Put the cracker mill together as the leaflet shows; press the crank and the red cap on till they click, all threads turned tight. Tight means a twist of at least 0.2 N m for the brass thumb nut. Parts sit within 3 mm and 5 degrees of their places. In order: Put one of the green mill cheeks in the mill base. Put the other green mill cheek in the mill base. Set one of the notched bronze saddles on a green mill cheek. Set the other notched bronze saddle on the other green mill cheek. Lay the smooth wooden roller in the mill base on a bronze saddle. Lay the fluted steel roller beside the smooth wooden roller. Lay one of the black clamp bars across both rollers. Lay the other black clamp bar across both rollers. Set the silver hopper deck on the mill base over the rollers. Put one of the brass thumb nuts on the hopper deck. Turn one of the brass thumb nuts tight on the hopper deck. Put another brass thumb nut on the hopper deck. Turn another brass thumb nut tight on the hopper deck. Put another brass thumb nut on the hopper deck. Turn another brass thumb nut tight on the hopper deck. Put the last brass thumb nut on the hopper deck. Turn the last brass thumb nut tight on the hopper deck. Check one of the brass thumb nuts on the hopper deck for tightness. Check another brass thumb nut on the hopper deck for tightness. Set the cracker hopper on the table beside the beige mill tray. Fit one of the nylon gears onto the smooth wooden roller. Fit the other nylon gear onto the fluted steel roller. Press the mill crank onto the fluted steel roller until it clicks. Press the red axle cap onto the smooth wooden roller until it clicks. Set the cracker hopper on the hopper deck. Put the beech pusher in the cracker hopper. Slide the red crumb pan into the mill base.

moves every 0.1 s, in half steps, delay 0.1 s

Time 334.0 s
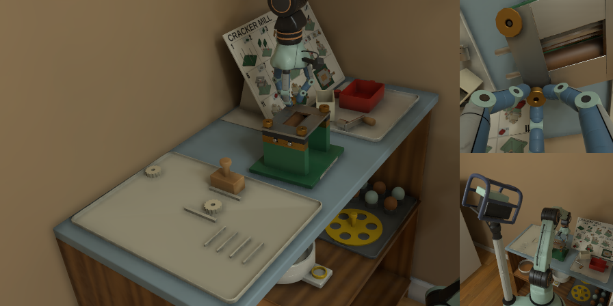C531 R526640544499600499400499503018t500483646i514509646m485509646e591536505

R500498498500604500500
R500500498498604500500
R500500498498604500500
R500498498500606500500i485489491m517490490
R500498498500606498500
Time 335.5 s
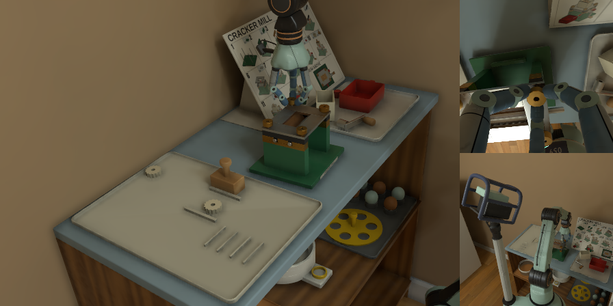C531 R526640544499600499599501511018t500483646i514509646m486510646e591536505

R500500500500604500500
R500500500500574500500
R500498500500530500500
hold
hold
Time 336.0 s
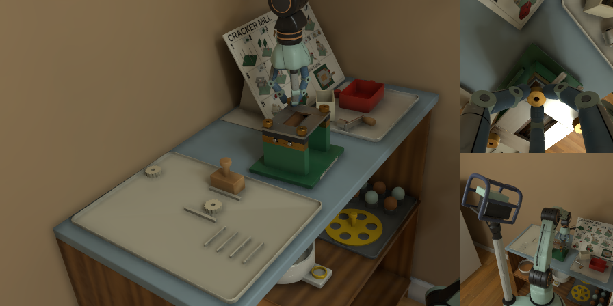C531 R526640544499600499591501459018t500483646i514509646m486510646e592536505

Rt500509496i489494495m511493495
Rt500502499i497498499m503498499
Rt500498500i501501500m499501500
Rt500497500i503501500m497501500
Rm498501499
hold
R500500500500486500500t500499500i501501500m499500500
R500502500500446500500t500499500
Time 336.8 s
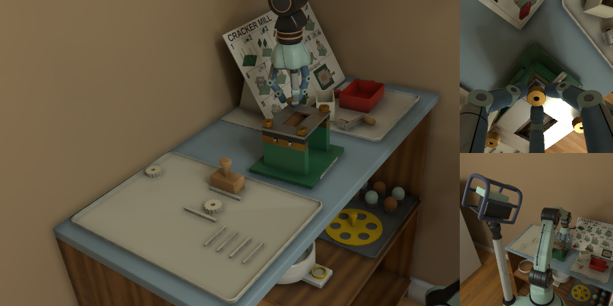C531 R526640544499600499591501459025t500480647i518510646m483511646e592536505

R500502500500412500500t500499500m499500501
R500500500500398500500i501500500
R500498500500396502500m499500500
R500500500500394502500
R500500500500396500500
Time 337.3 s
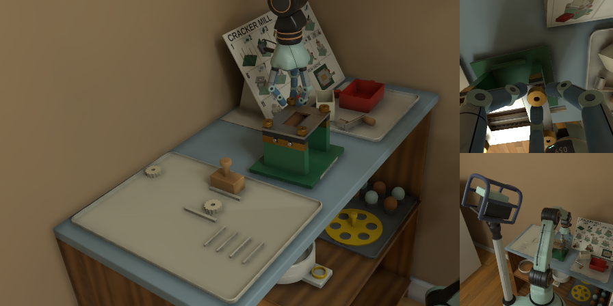C531 R526640544499600499590501544027t500478647i519511647m481511646e591536505

R500500500500396500500
R500500500500394502500
R502500500500394502500
R500500500500396500500
R500500500500396500500
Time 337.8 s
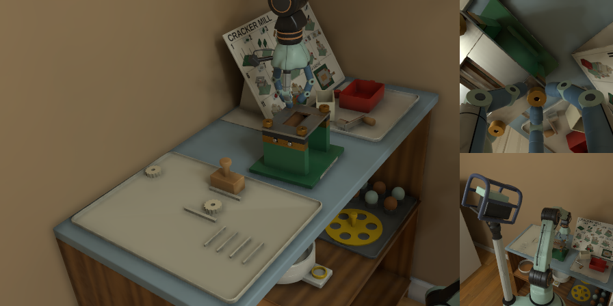C531 R526640544499600499522501598027t500478647i519511647m481511646e592536505

R500500500500394500500
R500500500500394502500
R500500500500394502500
R500500500500398500500
R500500500500398500500
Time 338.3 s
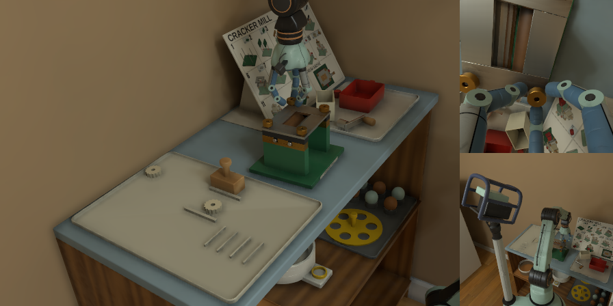C531 R527640544499600499423500563027t500478647i519511647m481511646e591536505

R500500500500394500500
R500500500500394500500
R500500500500396502500
R500500500500396502500
R500500500500396500500
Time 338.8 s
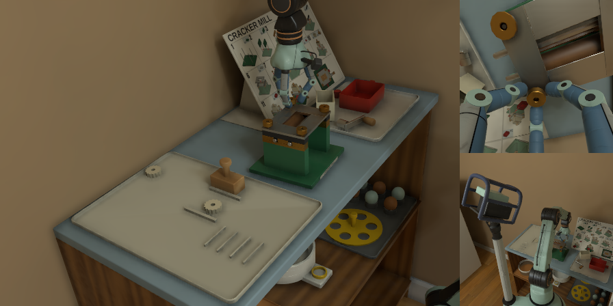C531 R526640544499600499405499468027t500478647i519511647m481511646e592536505

R500500500500398500500
R500500500500396502500
R500500500500394502500
R500500500502396500500
R500500500502396500500
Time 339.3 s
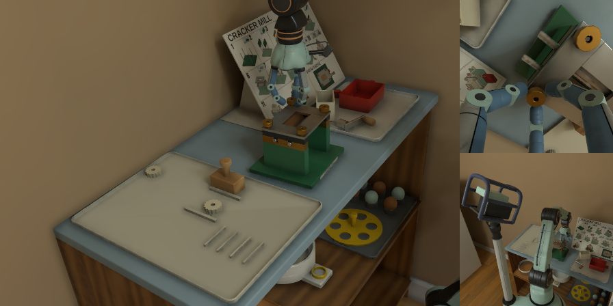C531 R527640544499600499475499403027t500478647i519511647m481511646e591536505

R500500500500398500500
R500500500500394502500
R500500500500394502500
R500500500500408500500
R500500500500448500500
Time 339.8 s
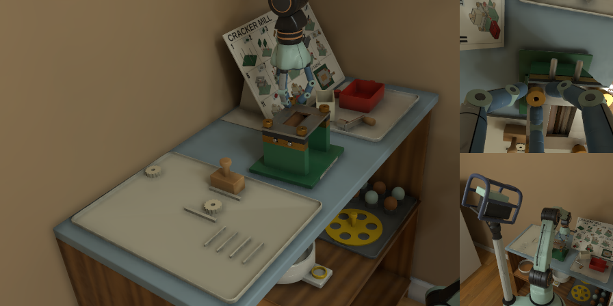C531 R527640544499600499567500426027t500478647i519511647m481511646e591536505

R500500500500486500500
hold
R500500500500500500500
hold
Rt500505500i496498500m504498500
hold
R498500500t500505500i496497500m504498500
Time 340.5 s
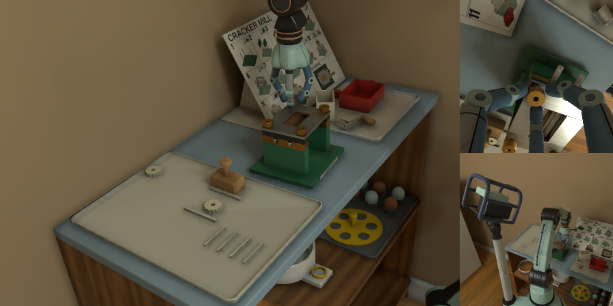C531 R526640544499600499577500436024t500480647i517510647m483510646e591536505

Rt500499500i495497500m504498500
R500500498t500504498i495497497m504497498
Rt500510495i488493493m510493494
Rt500516492i483490489m516491490
Ri482491490
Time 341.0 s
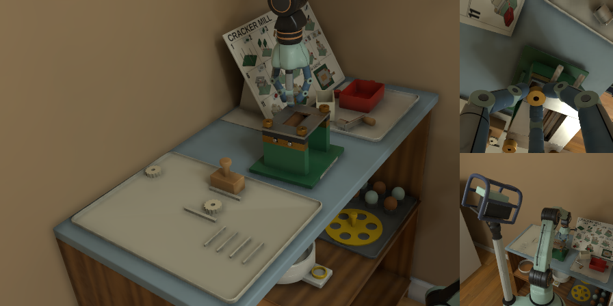C531 R526640544499600499577500436019t500481647i516508647m485508646e591536505

R500498498500514500500m515491491
R500498498500554500500
R500498498500588500500
R500498500500602500500
R500498500500608500500
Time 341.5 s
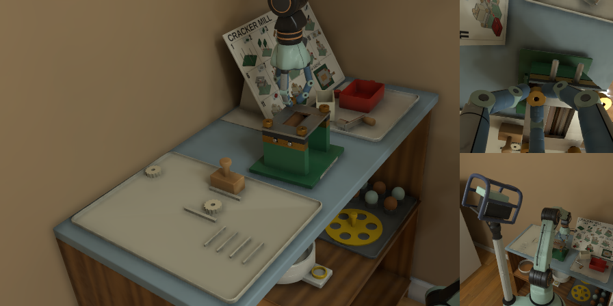C531 R526640544499600499549500413018t500482646i516507646m486509646e592536505

R500498498500606498500
R500498498500602498500
R500500500500606500500
R500498500500606500500
R500498498500604498500
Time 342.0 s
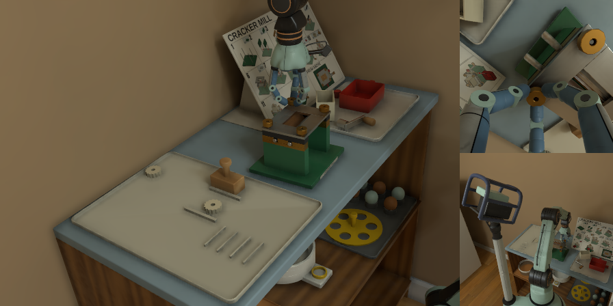C531 R526640544499600500444499417018t500482646i515507646m486509646e591536505

R500500498500606498500t500514494i482493490m515489491
R500498500500604500500
R500498500500606500500
R500498500500606500500
R500498500500606500500
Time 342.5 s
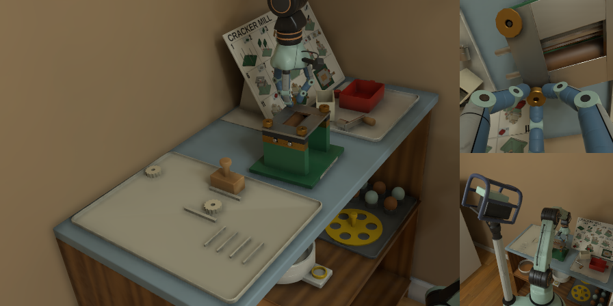C531 R526640544500600500400500503018t500483646i515508646m485509646e591536505

R500500500500604500500
R500500500500606500500
R500498500500604500500
R500498500500604500500
R500498498500604500500
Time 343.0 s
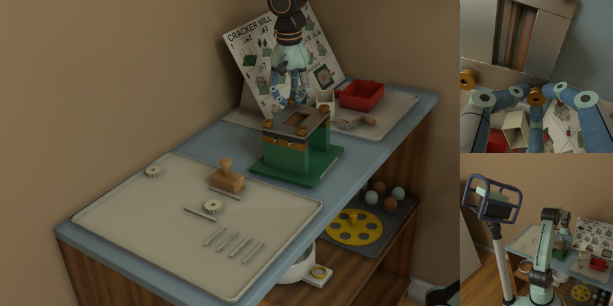C531 R526640544500600500449500586018t500483646i515508646m485509646e591536505

R500500498500604500500
R500500500500604500500
R500498500500604500500
R500498498500604500500
R500498498500604500500
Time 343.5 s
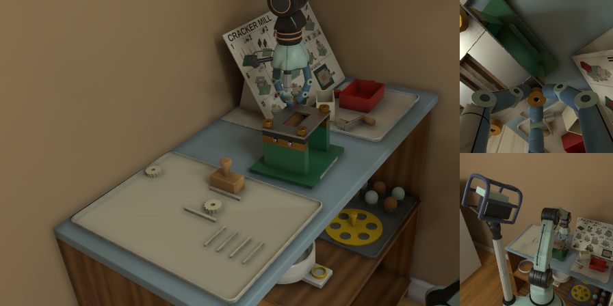C531 R526640544499600499545501589018t500483646i515508646m485509646e591536505

R500498498500604500500m516488490
R500498498500604500500
R500500498500604498500
R500500498500606498500
R500498498500606500500
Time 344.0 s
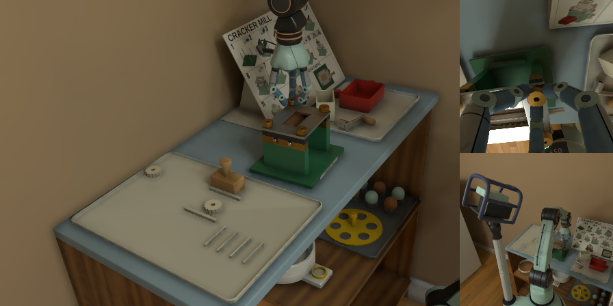C531 R526640544500600499599500511018t500483646i515508646m485509646e591537505

R500498498500590500500
R500498498500550500500
hold
R500498498500502500500
Ri481493490m515488490
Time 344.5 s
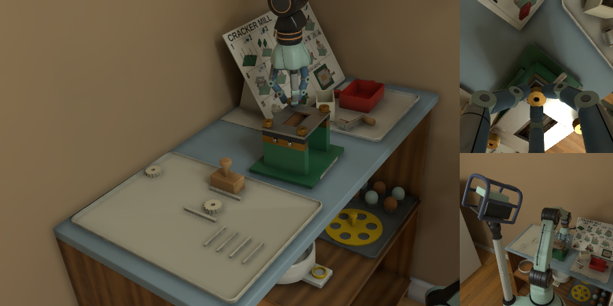C531 R526640544499600499591500459018t500483646i515508646m485509646e591536505

hold
Rt500509496i488495494m510492494
Rt500502499i497499499m503498499
Rt500499500i501500500m499501500
Rt500497500i503501500m497502500
hold
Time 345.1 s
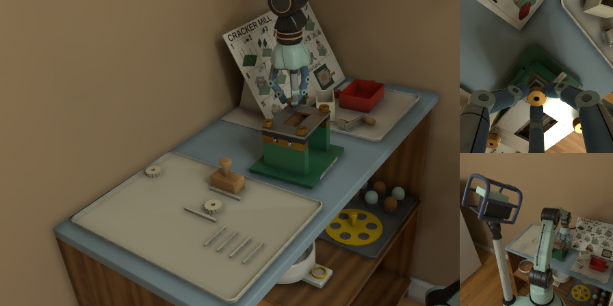C531 R526640544499600499591500459022t500481647i517509647m484510646e591536505

hold
hold
Rt500499500i500501500
R500502500500486500500
R500502500500446500500i501501500m499500500
R500500500500412500500
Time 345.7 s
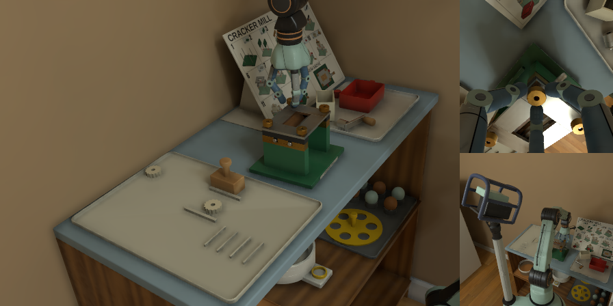C531 R526640544499600499595500468026t500478647i518510647m482511646e591536505

R500498500500396500500
R500500500500396502500
R500500500500396502500
R500500500500394500500
R500500500500396500500
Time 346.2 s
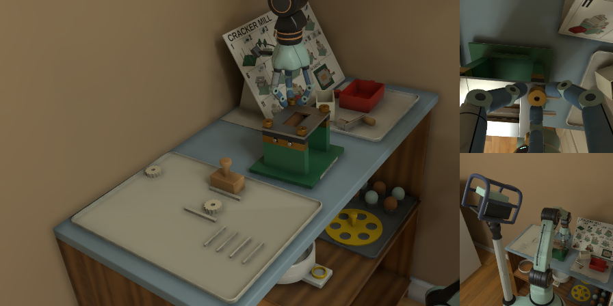C531 R526640544499600499573501569027t500478647i519511647m481511646e591536505

R500500500500396500500
R500500500500394500500
R500500500500396500500
R500500500498396500500
R500500500498394502500
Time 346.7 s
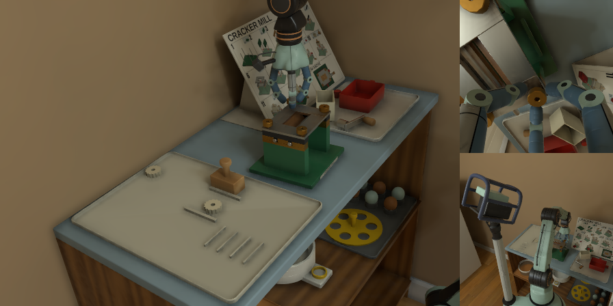C531 R526640544500600500492500600027t500478647i519511647m481511646e591536505

R500500500500396502500
R500500500500396500500
R500500500500394500500
R500500500500394500500
R500500500500394502500
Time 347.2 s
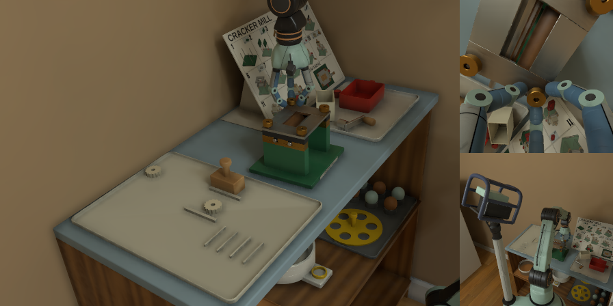C531 R526640544500600499407500537027t500478647i519511647m481511646e591536505

R500500500500396502500
R500500500500396500500
R500500500500394500500
R500500500500398500500
R500500500500398500500
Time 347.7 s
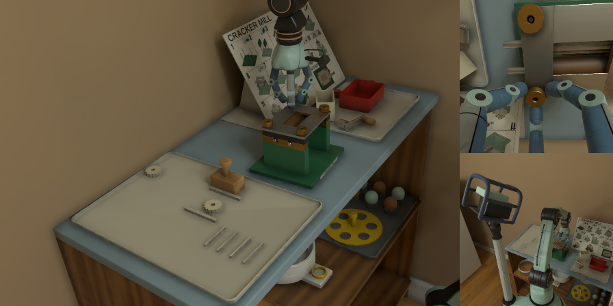C531 R526640544499600499418499442027t500478647i519511647m481511646e591536505

R500500500500394502500
R500500500500396502500
R500500500500396500500
R500500500500394500500
R500500500500394502500
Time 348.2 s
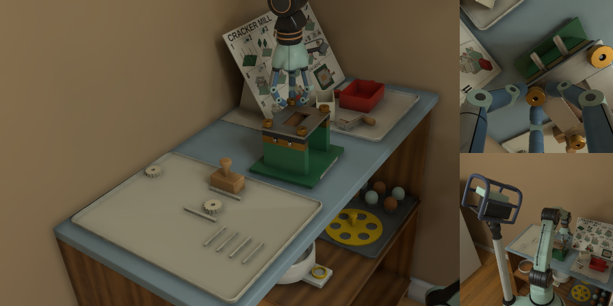C531 R526640544500600499505499400027t500478647i519511647m481511646e591536505

R500500500500396502500
R500500500500398500500
R500500500500410500500
R500500500500450502500
R500500500500484502500
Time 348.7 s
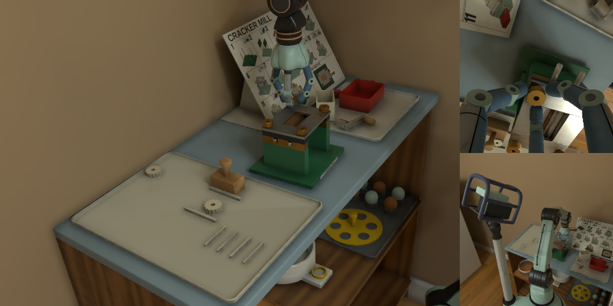C531 R526640544499600499576500436027t500478647i519511647m481511646e591536505

hold
hold
Rt500505500i496498500m504498500
hold
Rt500505500i496498500m504498500
Rt500500499i500500499m504498500
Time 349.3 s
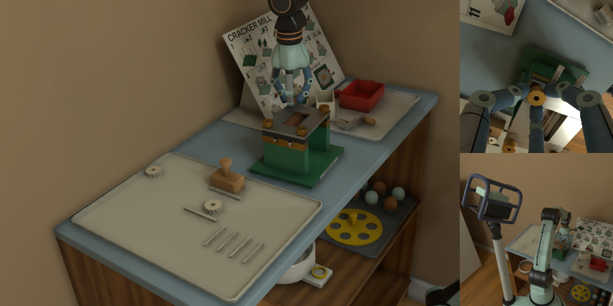C531 R526640544499600499577500436022t500481647i517510647m485509647e591536505

R500500500t500503499i497498499m502499499
Rt500509496i490494495m508495495
Rt500513495i485491493m512493493
Rt500511495i487492493
R500498500500514500500
R500498500500554498500
R500498500500588498500
R500498500500604498500t500511495i487491493m512491493
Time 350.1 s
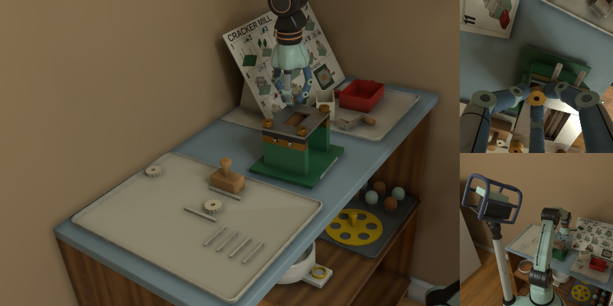C531 R526640544499600499557499418018t500483647i515509646m486509646e591536505

R500498500500604498500t500513494i485491492m513490492
R500498500500606498500t500514493i483490490m515489491
R502498500500604500500
R502498500500604500500
R500498498500606498500
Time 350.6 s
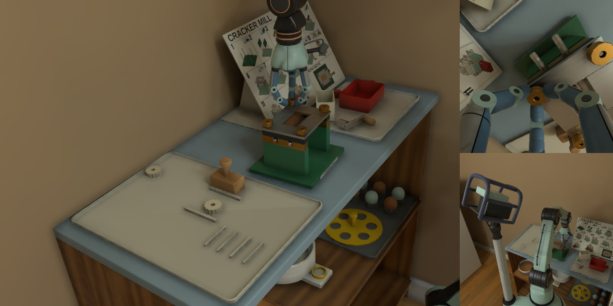C531 R526640544499600499462499407018t500483647i515509646m486509646e591536505

R500498498498608498500
R500498498498608500500
R502498498500604498500
R500498498500606498500
R500498498500606500500
